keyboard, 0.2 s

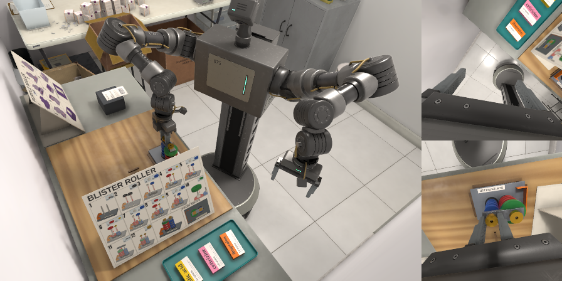R -125 945 837, 0 100 0, 63 0 -78, 26. L 320 775 513, 0 100 0, -86 0 50, 110. Base. Camera 1090, 6 75 66, 100 -8 0

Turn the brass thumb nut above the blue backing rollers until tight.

R> e19 x26
